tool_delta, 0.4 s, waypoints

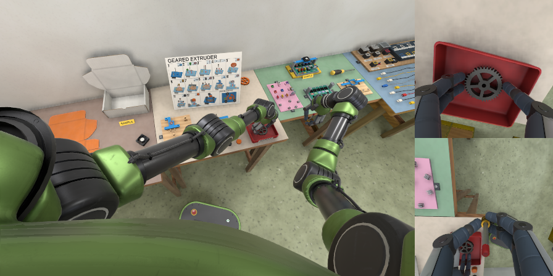R 500 726 462, 1 100 -5, 37 -5 -93, 5, tips 0 -12 145, 12 11 146, -12 10 146. L 304 840 480, -2 100 -1, 91 2 41, 66, tips 0 42 145, 12 -41 147, -12 -42 147. Base. Head 13 63. Camera 861, 0 89 45, 100 0 0

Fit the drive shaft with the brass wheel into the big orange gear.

R500500499500500500495t500504498i500495498m500497499 L500500485500500499502t500500500i500498500m500499500 B500500500 E499499
